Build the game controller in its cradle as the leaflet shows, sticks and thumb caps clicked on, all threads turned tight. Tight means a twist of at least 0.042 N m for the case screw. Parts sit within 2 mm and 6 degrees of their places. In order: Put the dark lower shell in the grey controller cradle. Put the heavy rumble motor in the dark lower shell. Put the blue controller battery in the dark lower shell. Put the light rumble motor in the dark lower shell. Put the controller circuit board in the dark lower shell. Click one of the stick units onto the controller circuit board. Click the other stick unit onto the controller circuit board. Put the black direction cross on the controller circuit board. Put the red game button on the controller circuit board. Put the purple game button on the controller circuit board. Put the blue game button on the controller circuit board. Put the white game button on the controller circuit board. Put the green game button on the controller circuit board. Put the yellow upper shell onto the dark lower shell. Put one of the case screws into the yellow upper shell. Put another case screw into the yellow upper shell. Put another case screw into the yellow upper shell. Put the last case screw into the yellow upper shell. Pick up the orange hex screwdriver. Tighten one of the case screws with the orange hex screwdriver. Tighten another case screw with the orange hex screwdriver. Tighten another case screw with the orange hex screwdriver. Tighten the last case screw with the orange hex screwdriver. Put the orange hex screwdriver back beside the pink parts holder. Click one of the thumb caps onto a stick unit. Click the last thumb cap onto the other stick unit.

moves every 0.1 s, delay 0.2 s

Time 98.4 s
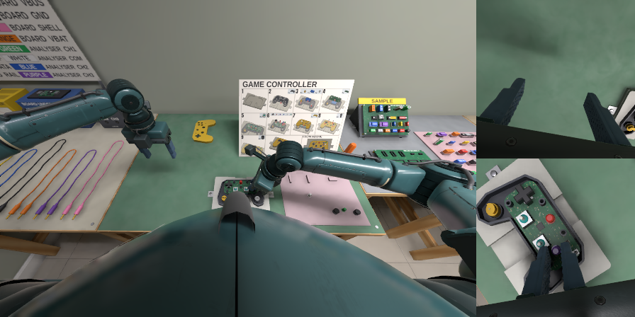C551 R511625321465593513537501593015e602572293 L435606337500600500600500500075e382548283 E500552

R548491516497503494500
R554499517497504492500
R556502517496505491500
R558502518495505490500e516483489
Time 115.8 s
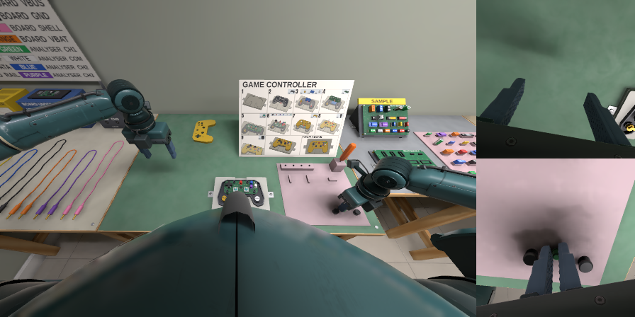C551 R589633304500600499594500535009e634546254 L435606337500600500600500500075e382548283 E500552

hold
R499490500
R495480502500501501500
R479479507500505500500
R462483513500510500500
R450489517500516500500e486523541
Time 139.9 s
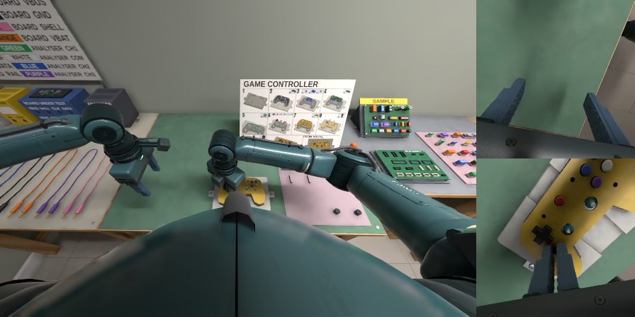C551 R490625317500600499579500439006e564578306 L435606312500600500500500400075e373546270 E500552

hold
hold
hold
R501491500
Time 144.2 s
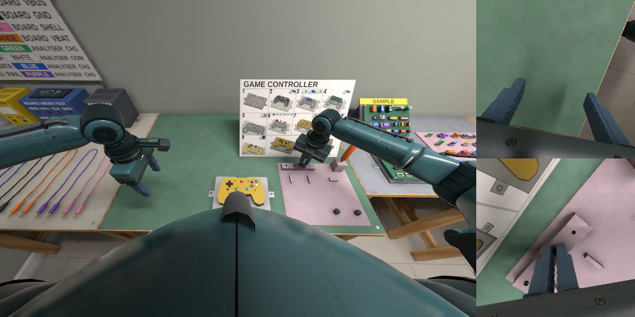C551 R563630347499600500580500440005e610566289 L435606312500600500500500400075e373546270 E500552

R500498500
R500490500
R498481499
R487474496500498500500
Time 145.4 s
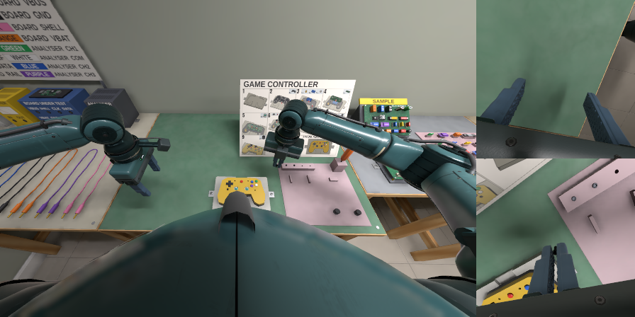C551 R531618337500600499596500473006e599566300 L435606312500600500500500400075e373546270 E500552

R445499484500480500500
R448500485500483501500
R455503487500488501500
R471509491500493501500 L500500500
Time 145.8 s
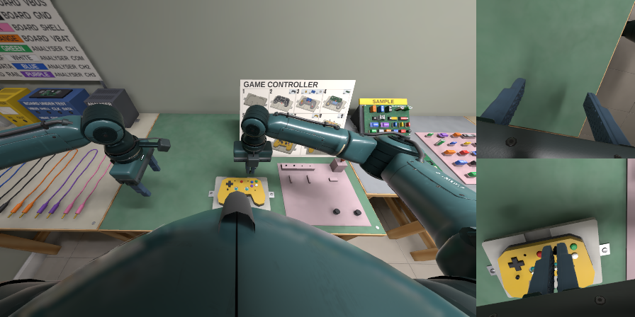C551 R507617329500600499600500505006e581568308 L435606312500600500500500400075e373546270 E500552

R487514496
R497510500
R500503500
hold
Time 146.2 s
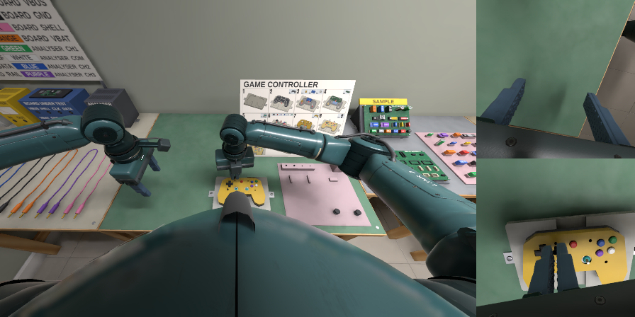C551 R496622326499600499599501514006e570570309 L435606312500600500500500400075e373546270 E500552

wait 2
R500502500500500499500
R500503500
R500504500
R500504500
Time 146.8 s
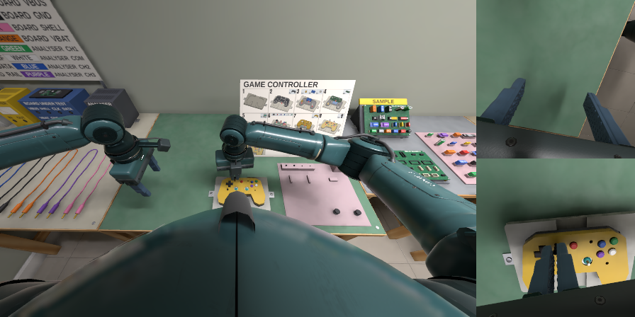C551 R496622326499600499599501514006e570571309 L435606312500600500500500400075e373546270 E500552

R500504500
R500504500
R500503500
hold
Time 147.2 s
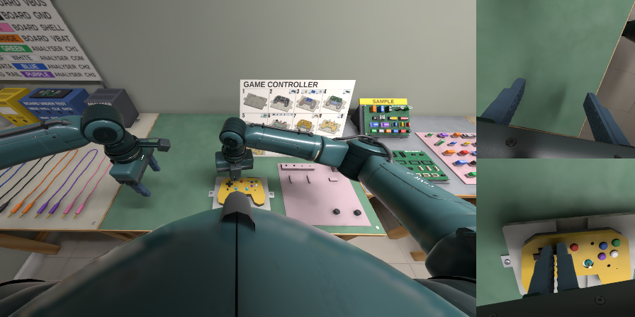C551 R496624326500600499599500514006e569572309 L435606312500600500500500400075e373546270 E500552

hold
R500501500
R500502500
R500503500
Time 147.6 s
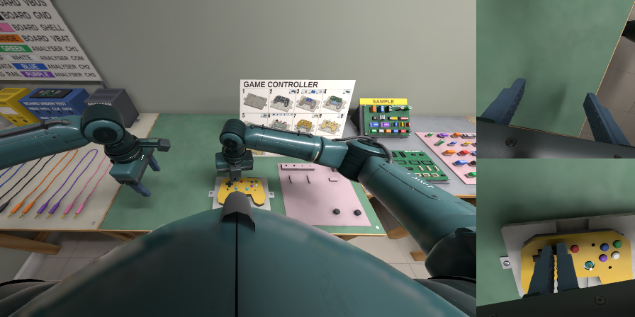C551 R496625326500600499599500514006e569572309 L435606312500600500500500400075e373546270 E500552

R500503500
hold
R500501500500500500510
R500500500500500500506
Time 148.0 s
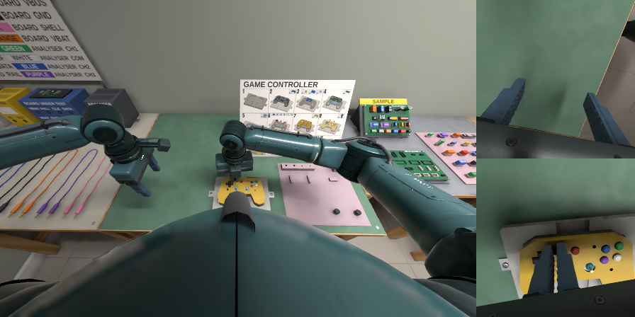C551 R496626326500600499599500514006e569572309 L435606312500600500500500400075e373546270 E500552

hold
hold
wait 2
R502490500
R506481502e506489505
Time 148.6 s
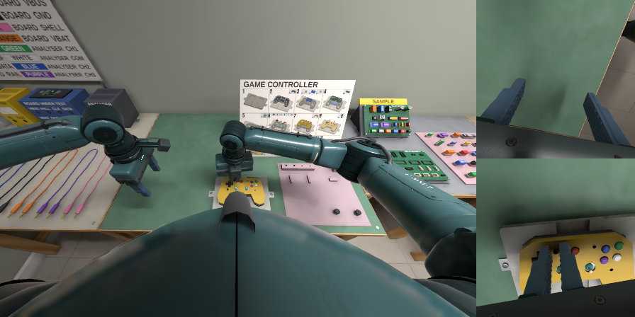C551 R496626326500600499599500514012e569572309 L435606312500600500500500400075e373546270 E500552

R521481508500499500500e520487502
R538486512500496500503e533488497
R550492516500494500500
R554497518500493500500
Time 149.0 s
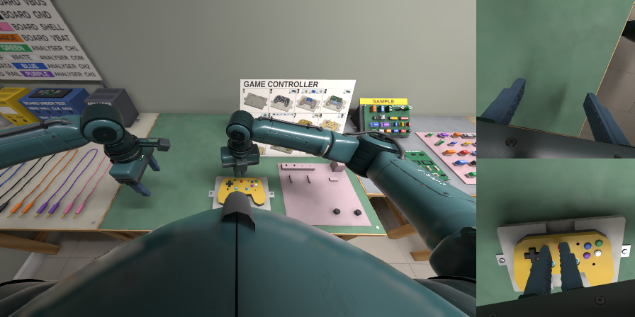C551 R503619329500600499599500515012e574569310 L435606312500600500500500400075e373546270 E500552

R555499519500492499500
R556500518500491499500
R556500518500491499500
R555500518500492500503
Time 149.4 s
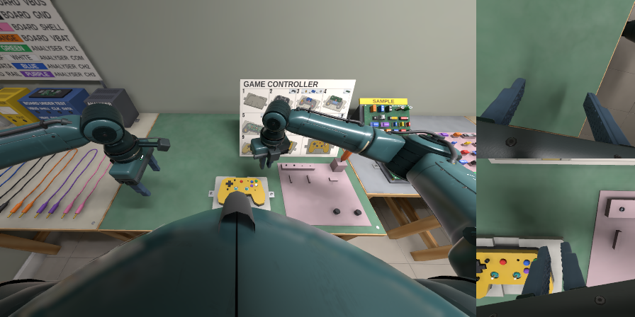C551 R526617337500600500596500527015e592564305 L435606312500600500500500400075e373546270 E500552

R552501518500494500500
R546504515500495499500e519491487
R530510509e511495492
R513514504
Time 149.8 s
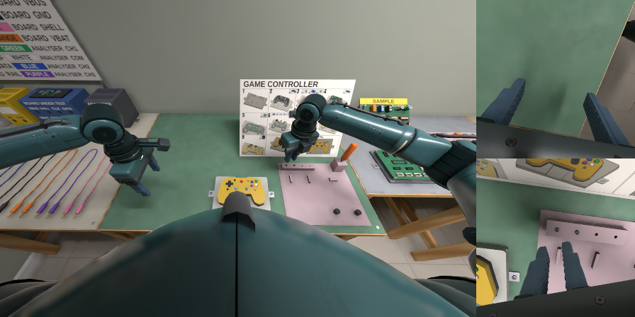C551 R549618345500600499593501537018e606561297 L435606312500600500500500400075e373546270 E500552

R503511501
R500504501500500500500
hold
hold
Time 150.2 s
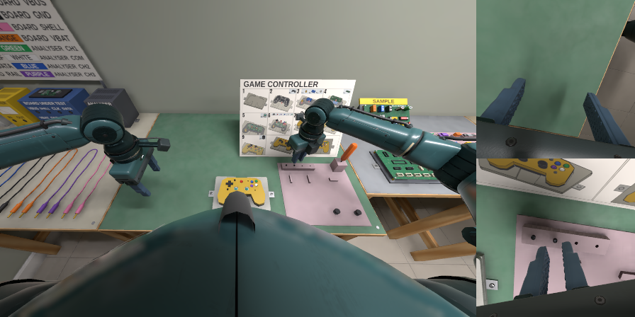C551 R555622347500600500592500539018e609560295 L435606312500600500500500400075e373546270 E500552

hold
R500506500500500500494
R500512500
R500515499
R500514500
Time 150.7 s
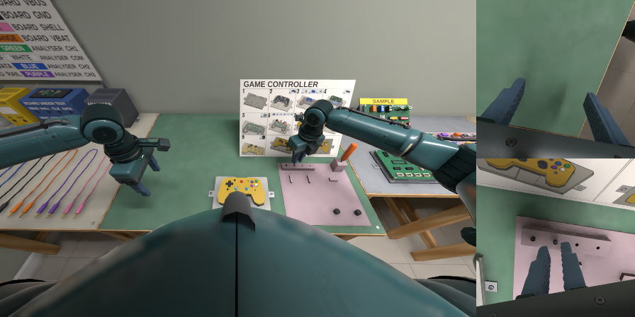C551 R555624347500600499592500539012e608560295 L435606312500600500500500400075e373546270 E500552

R500511500
R500508500
R500505500
hold
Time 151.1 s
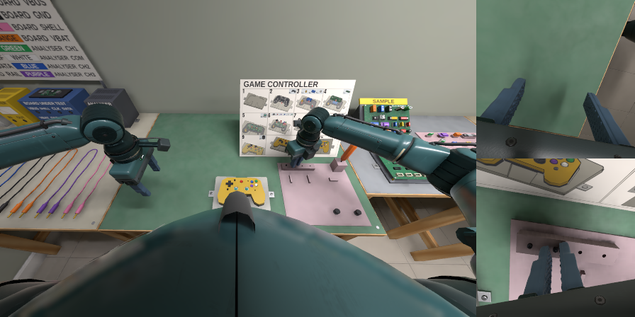C551 R555630347500600499592500539012e607563294 L435606312500600500500500400075e373546270 E500552

hold
R500500500500500500495
hold
hold
hold
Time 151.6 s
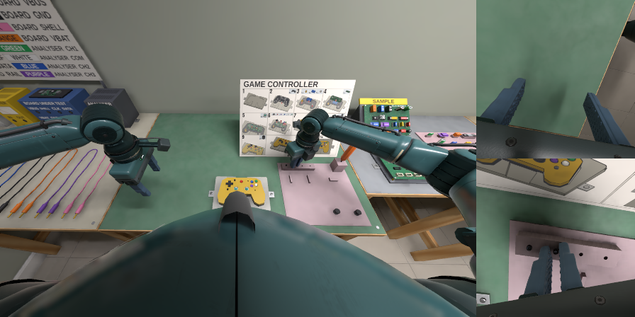C551 R555630347500600499592500539006e607563294 L435606312500600500500500400075e373546270 E500552

R500500500500500500497
hold
hold
R500491500500500500507
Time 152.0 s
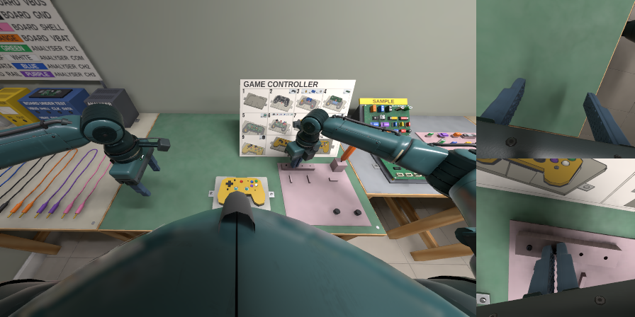C551 R555630347500600499592500539005e607563294 L435606312500600500500500400075e373546270 E500552

R499482500
R491474497500501500500
R480473492499502500500
R466481486500504500500
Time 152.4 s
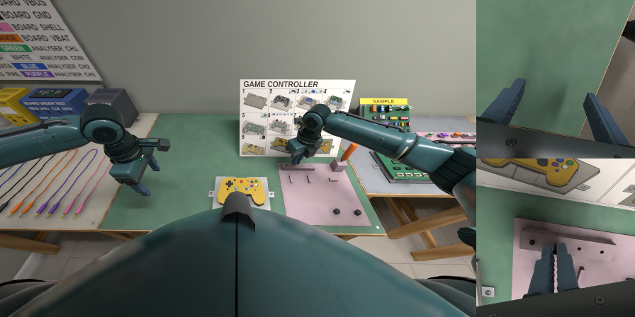C551 R555625346500600499592500538006e608562294 L435606312500600500500500400075e373546270 E500552

R455492481500507500500
R450497479500509500500e476506516
R450498479500510500500e473506517
R450498479500510500500e470508516
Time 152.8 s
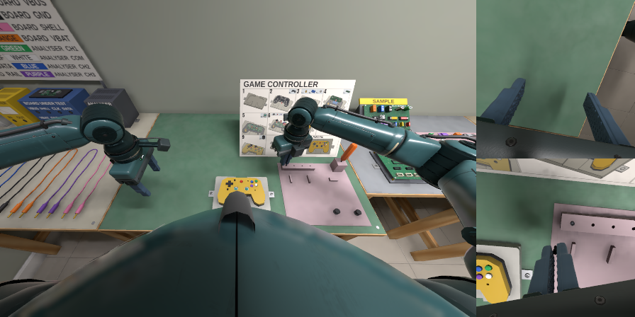C551 R536618338500600500596500529006e600562300 L435606312500600500500500400075e373546270 E500552

R451499479500509500500
R455501481500507501500
R461504484499505501500
R476509490499503500500
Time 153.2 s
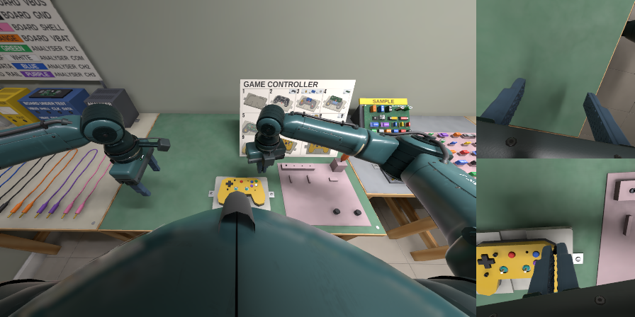C551 R517617330501600500598499517006e590565305 L435606312500600500500500400075e373546270 E500552

R490513496500501500500
R498510499
hold
hold
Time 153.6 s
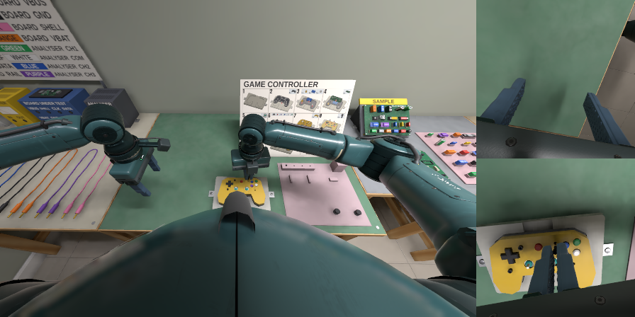C551 R508622326500600499599500513006e580570307 L435606312500600500500500400075e373546270 E500552

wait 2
R500501500
R500503500
R500504500
R499504500
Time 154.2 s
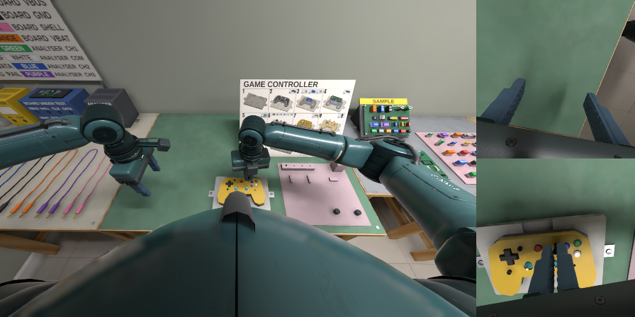C551 R508622326500600499599500514006e581570307 L435606312500600500500500400075e373546270 E500552

R499504500
R500504500
hold
hold
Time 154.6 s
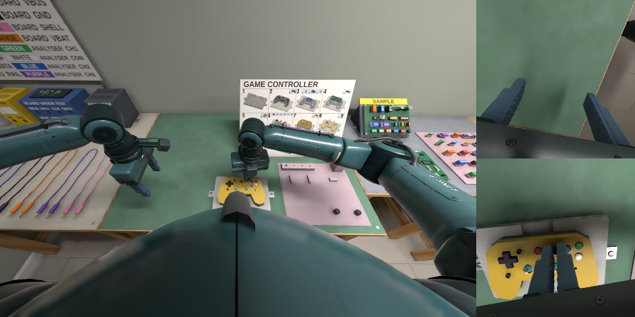C551 R508624326500600499599500514006e580571307 L435606312500600500500500400075e373546270 E500552

hold
R500501500
R500502500
R500503500
R500503500
hold
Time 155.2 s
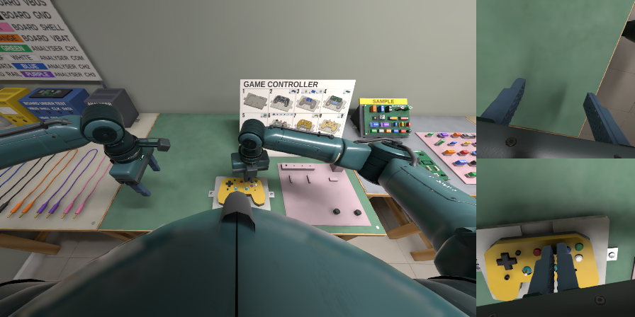C551 R508625326500600499599500514006e580571306 L435606312500600500500500400075e373546270 E500552

R500501500500500500510
R500501500500500500506
hold
hold
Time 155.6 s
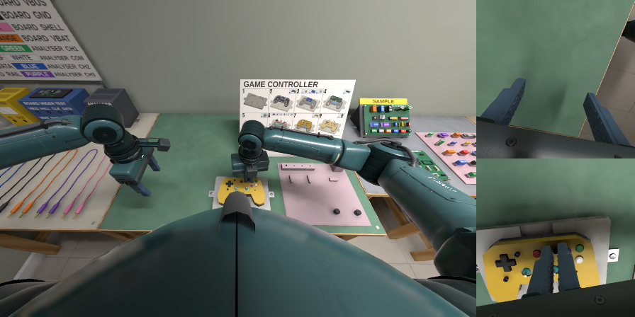C551 R508626326500600499599500514012e580571306 L435606312500600500500500400075e373546270 E500552

hold
hold
R501491500
R504483502
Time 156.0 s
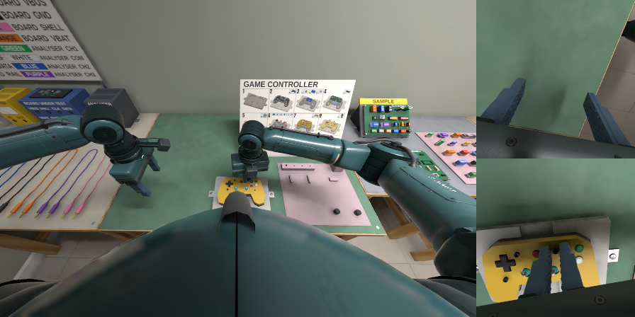C551 R508626326500600499599500514012e580571306 L435606312500600500500500400075e373546270 E500552

R517481509500498500500
R531484516500495500503
R542490521500492500500e531484493
R546496524500490500505e532485490
